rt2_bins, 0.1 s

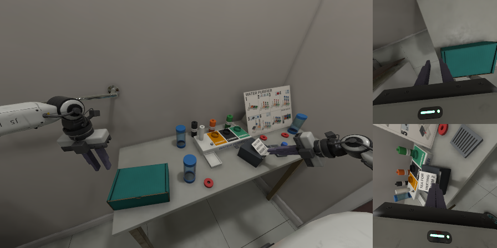R 357 -591 100, 70 19 -69, -67 -18 -72, 0. L 564 136 140, 0 0 -100, -28 -96 0, 30. Base. Camera 150 -37 561, 74 -34 -58, -42 -91 0

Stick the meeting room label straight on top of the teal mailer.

0 128 128 134 128 128 128 255 128 128 128 128 128 128 196 128 128 128
